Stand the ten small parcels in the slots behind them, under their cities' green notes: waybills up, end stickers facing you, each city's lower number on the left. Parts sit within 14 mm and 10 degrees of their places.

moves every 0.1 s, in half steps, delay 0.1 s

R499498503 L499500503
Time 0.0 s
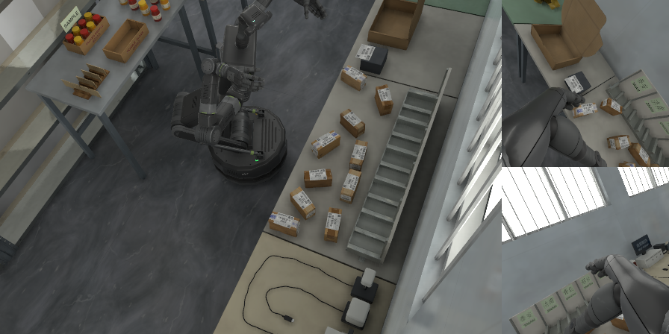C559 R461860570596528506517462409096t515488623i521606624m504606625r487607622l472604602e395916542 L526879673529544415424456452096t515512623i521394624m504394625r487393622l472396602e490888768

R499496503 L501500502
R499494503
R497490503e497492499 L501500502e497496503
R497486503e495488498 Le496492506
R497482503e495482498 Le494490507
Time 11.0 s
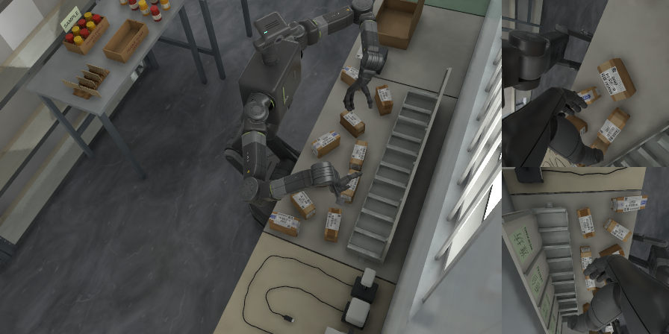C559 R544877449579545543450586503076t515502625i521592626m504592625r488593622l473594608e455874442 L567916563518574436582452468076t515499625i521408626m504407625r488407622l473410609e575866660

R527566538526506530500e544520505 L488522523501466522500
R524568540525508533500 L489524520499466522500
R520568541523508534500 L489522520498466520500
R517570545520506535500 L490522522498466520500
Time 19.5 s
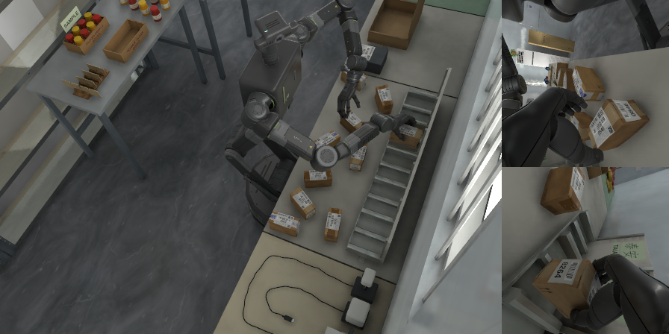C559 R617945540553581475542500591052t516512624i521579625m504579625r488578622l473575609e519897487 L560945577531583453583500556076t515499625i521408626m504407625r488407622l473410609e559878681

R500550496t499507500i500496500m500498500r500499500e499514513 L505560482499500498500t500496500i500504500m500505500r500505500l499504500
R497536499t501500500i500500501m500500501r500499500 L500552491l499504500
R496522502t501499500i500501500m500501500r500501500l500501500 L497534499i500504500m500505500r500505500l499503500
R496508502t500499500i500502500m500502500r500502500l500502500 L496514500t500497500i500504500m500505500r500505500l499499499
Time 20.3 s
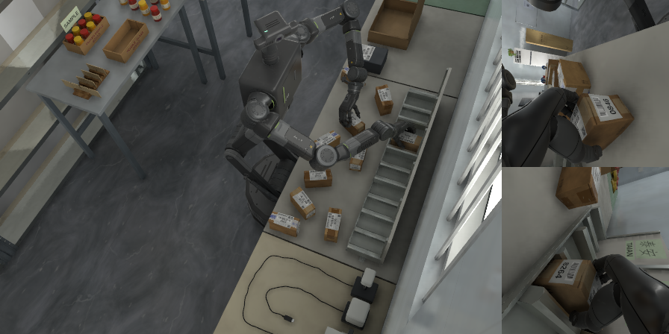C559 R618955540553581476542500591060t516508624i521582625m504582625r487582622l473579609e519900489 L561958574532582453583500556060t515492625i521416626m504417625r488418622l473417611e562882677

R495482498i500504500m500504500r500504500 Lt500496500i500505500m500505500r500505500
R491458500 Lt500496500i500505500m500502500r500505500
R479430502 Lt500501500i500505500m500499500r500499500
R463416505 Lt500498500i500501500m500501500r500501500
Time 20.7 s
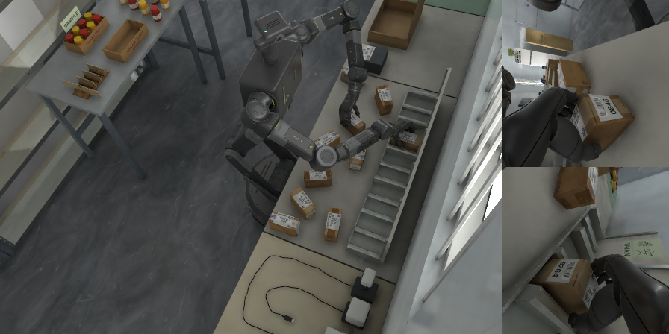C559 R617950539553581475542500591067t516506624i521587626m504587626r487588622l472590609e518898486 L561958574532582453583500556054t515490625i521421626m504421626r488422622l472410609e562882677

R442420488502506499500e475476443 Lt500492499i500502499m500503499
R424444456503512501500e451492427 Lt500486499i500505499m500504499
R417468429504516500500t499499501i500501500m500501500r500502500l500501500e428526429 Lt500486499i500506499m500504499r500502500
R416480416504518500500e414546437 Lt500486499i500508499m500505499
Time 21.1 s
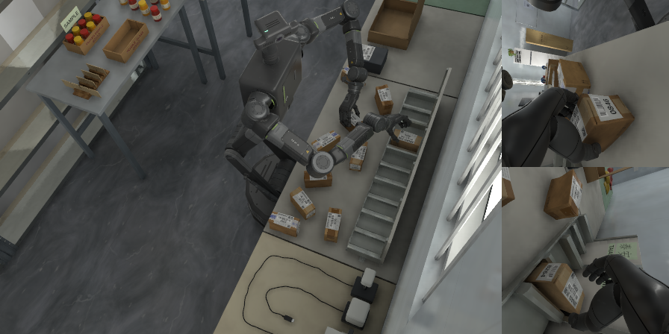C559 R603935532551582473548498588067t515505624i521587626m504588626r487588622l472590609e509897473 L561958574532582453583500556052t516488624i521421625m504421625r488421622l472410609e562882677

R416486412504520500500t500499500i500501500r500501500e406554449 L497484499t500487499m500506499
R418488411504520500500e402554460 L499460498
R420490410504520500500e401548467 L500430491500498500500m500505499r500503499
R420492410504520500500e399536467 L503406481500496500500
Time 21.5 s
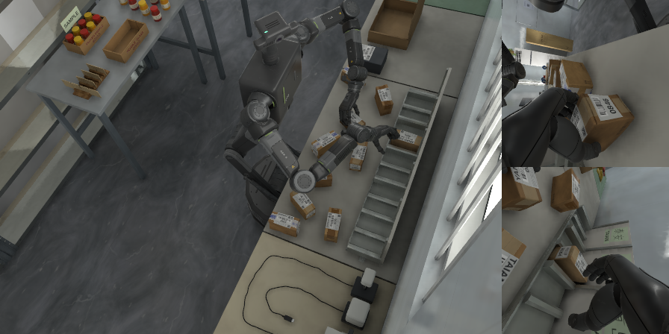C559 R588933517548582470558495581069t515505624i521588626m504588626r487589622l473590609e489908463 L562953574532582453583500556052t516489625i521422625m504422625r488422622l472410609e561880678

R419494409504520498500e396528471 L505398461500494500500
R420492410504520498500e395522478 L510408437500490500500
R420492410504520498500e396514482 L515430415500486500500
R422492410504520498500e393508485 L522452399500484500500
